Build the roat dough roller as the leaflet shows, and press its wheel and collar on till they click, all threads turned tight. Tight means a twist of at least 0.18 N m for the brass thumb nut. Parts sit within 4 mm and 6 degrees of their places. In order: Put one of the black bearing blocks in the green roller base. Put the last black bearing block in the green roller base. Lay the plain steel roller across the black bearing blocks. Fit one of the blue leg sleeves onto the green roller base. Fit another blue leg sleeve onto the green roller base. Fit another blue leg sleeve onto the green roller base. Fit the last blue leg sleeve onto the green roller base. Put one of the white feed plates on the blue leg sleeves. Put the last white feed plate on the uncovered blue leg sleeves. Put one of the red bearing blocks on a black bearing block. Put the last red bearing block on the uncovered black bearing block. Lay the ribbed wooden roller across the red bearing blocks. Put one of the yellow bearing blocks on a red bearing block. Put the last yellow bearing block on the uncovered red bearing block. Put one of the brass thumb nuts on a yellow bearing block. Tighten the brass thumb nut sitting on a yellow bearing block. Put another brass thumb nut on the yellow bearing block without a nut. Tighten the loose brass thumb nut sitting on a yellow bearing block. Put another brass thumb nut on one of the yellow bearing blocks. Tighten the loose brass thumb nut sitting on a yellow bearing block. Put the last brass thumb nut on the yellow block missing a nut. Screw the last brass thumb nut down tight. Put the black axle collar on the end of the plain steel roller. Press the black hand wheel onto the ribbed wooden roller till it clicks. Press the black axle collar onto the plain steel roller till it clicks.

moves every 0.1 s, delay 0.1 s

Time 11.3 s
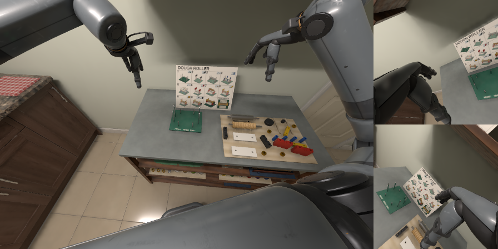C553 R565559359500600500477500597096t517487622i529606623m506607625r487540567e616568282 L452570364500600499524499403096t517513622i529394623m506393625r482393621e393530279 E486553

R498499500 L498500500 B500500493
L498500500
hold
hold
hold
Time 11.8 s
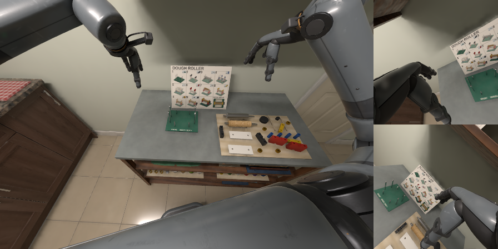C553 R565559359500600500477500597096t517487622i529606623m506607625r487540567e616568282 L452570364500600499524499403096t517513622i529394623m506393625r482393621e393530279 E486553

R501500500
hold
hold
hold
E490497
E465491
